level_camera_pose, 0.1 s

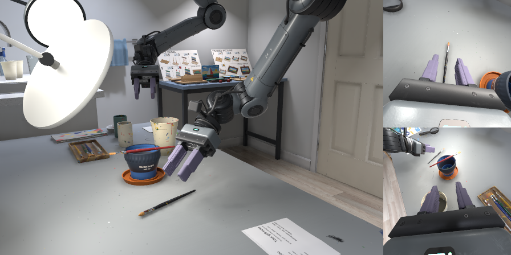R -156 150 1082, 6 57 -82, -100 0 -7, 40. L -40 282 721, -54 62 -57, -72 0 69, 40. Base. Camera 355, 0 24 97, 100 2 0
R461538520506557418400500493040 L490571430446562443428500569040 B500500500

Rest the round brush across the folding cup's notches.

L490573430446562443428500569040
